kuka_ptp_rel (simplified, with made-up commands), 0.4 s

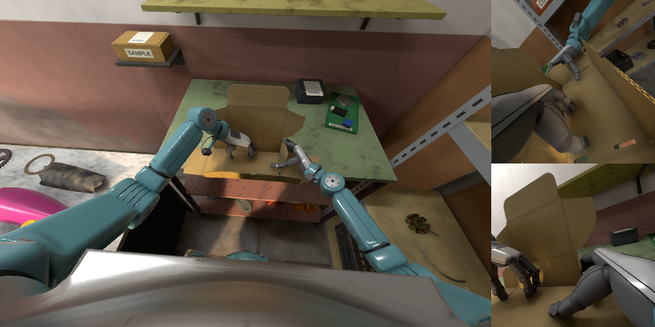R joints 13 21 -23 88 94 -19 -13, 522 -88 821, 23 87 -44, 96 -11 27, 78, tips 22 2 125, 20 96 126, 4 95 125. L joints 42 11 -32 81 53 -78 -46, 509 51 817, 1 0 -100, -23 97 -1, 57, tips 13 -12 124, 22 -84 125, 4 -84 125. Torso joints 298. Base. Head 4 57. Camera 138 5 1340, 54 4 -84, 7 -100 0

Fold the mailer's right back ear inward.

R: PTP_REL {A1 0.01, A2 -0.01, A3 0.02, A4 -0.03, A5 0.06, A6 -0.03, A7 -0.06}
R: GRIP(90.1)
R: SET_thumb({thumb_x 4.9, thumb_y 7.5, thumb_z 2.8})
L: GRIP(54.4)
L: SET_thumb({thumb_x 0.9, thumb_y 2.0, thumb_z 0.1})
L: SET_index({index_x -1.1, index_y 1.1, index_z -0.4})
L: SET_middle({middle_x -0.9, middle_y 1.2, middle_z -0.8})
